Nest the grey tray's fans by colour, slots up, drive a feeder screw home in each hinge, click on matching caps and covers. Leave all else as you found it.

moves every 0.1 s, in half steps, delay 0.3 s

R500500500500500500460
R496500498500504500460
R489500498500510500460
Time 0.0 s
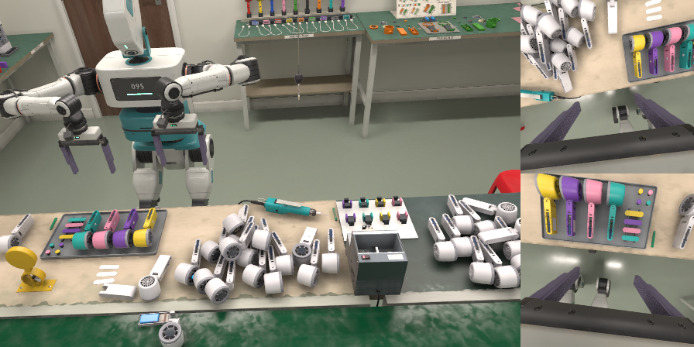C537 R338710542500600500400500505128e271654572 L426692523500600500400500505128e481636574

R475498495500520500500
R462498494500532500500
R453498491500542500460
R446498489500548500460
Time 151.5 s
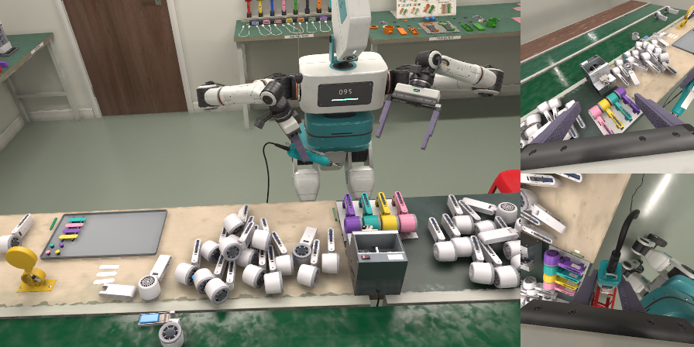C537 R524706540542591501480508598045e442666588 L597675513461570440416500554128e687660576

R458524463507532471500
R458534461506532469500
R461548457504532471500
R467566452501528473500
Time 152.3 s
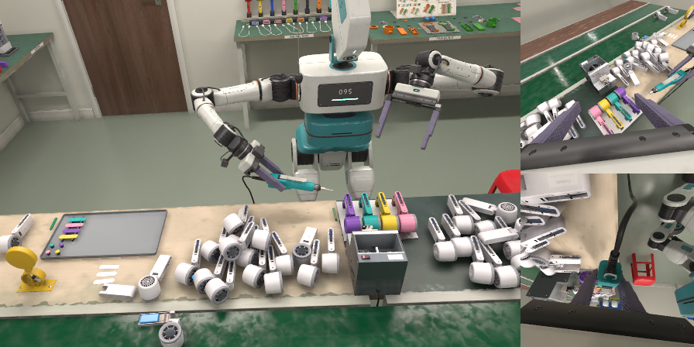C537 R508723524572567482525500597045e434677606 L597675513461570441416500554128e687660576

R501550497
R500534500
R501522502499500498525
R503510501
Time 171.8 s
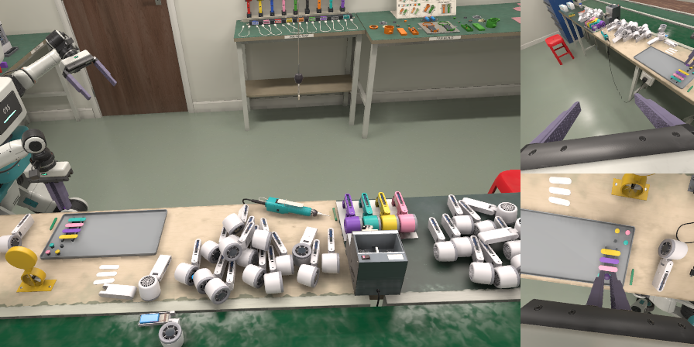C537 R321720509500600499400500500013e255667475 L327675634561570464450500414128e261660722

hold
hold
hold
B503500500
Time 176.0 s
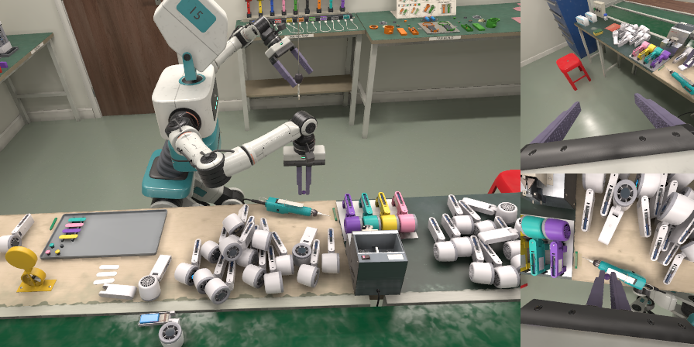C537 R529720512500600500400500503013e465667479 L539675636560570462447500415128e478660725

B531500499
B526500500
B521500500
B516500500
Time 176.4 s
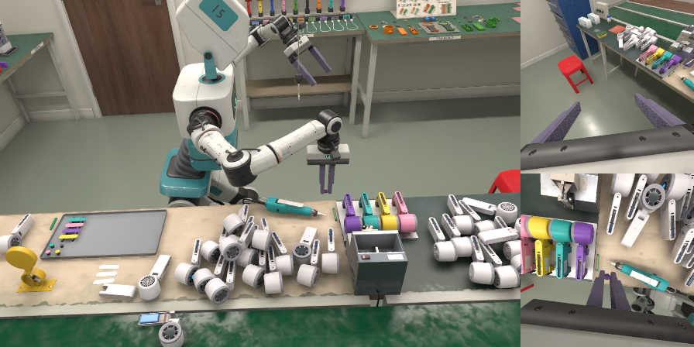C537 R544720512500600500400500503013e478667479 L554675636560571462447500415128e491660725

B511500499
B506500500
hold
hold
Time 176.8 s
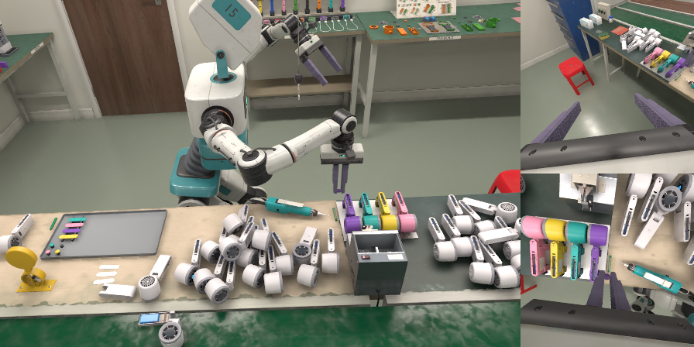C537 R554720512500600500400500504013e487667480 L564675636560571462447500416128e501660725

hold
hold
hold
R506504488500500500490
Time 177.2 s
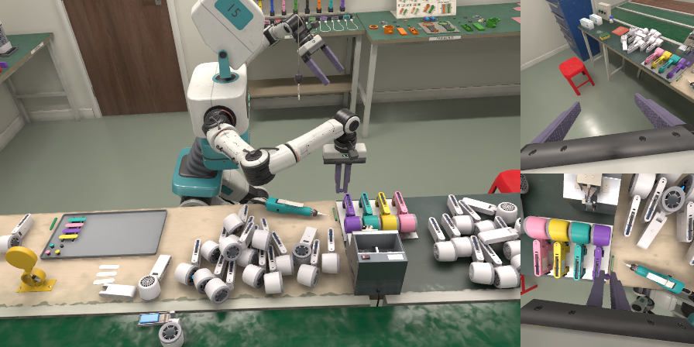C537 R555720512500600500400500504013e489667480 L565675636560570462447500416128e503660725

R515510473500498500500
R527518455500496500500
R534522443500494500500
R529518451
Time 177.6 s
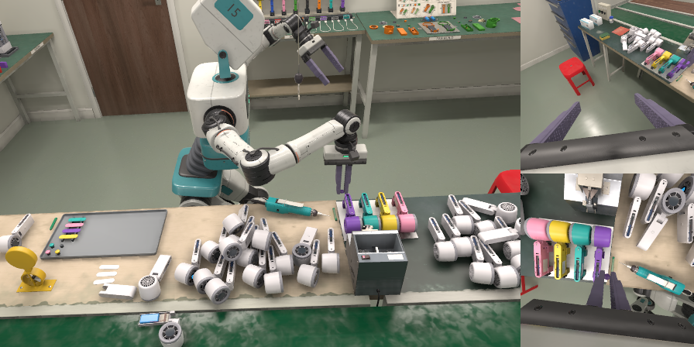C537 R556721510500600500400500503013e489667480 L565675636560570462447500415128e503660725

R521512466499498498500
R510506483
hold
hold
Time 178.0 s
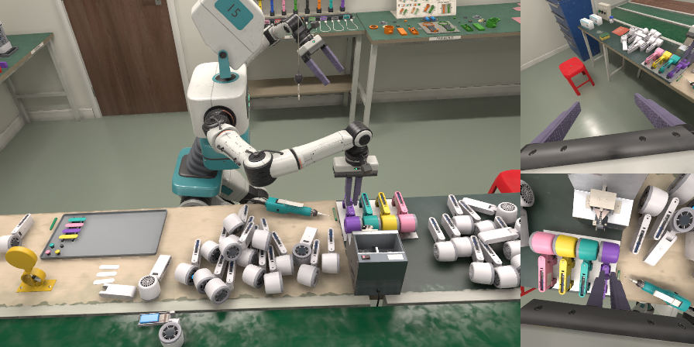C537 R562725499500600500400500500013e491669480 L565675636560570462447500415128e503660725

hold
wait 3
R500512500
R498522501
R498528501
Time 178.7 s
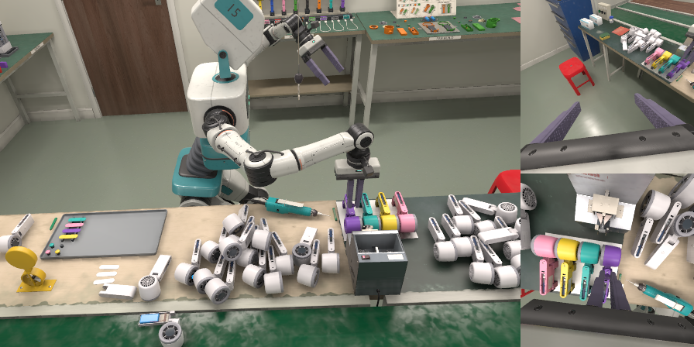C537 R563725498500600500400500500013e491669480 L565675636560570462447500415128e503660725

R500528500
R500524500
R500520500
R499518498
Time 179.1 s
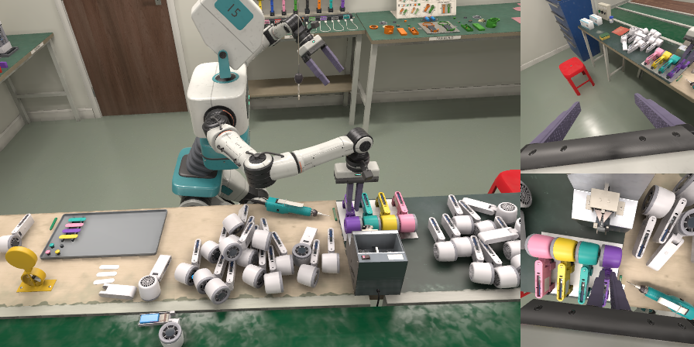C537 R563731498500600500400500500013e490671480 L565675636560570462447500415128e503660725

R499520498
R499526498
R499532498
R499532498
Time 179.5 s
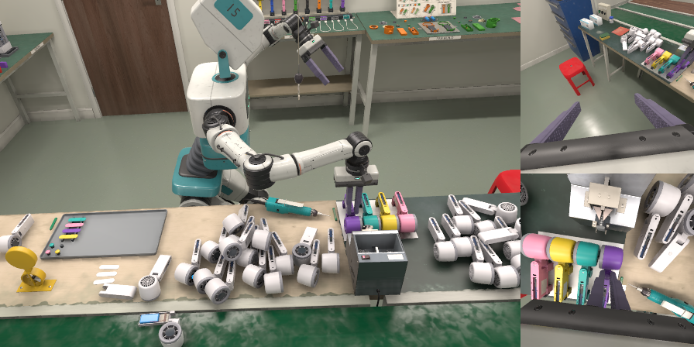C537 R563732498501600500400501500013e490671480 L565675636560570462447500416128e503660725

hold
hold
R497524499
R497516499
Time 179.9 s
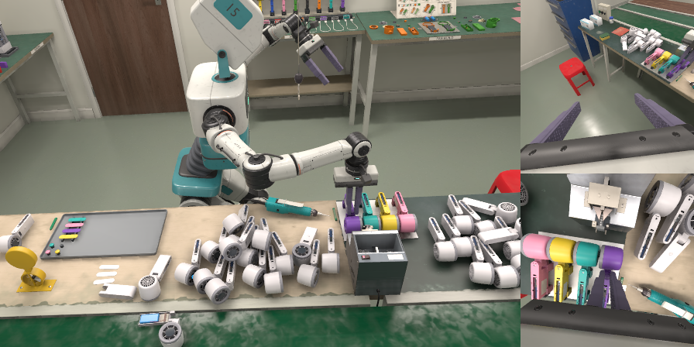C537 R563733498501600500400501500013e490672480 L565675636560570462447500416128e503660725

R499508498
R500502500499500503510
R500500500499500503509
R500500500500500500500
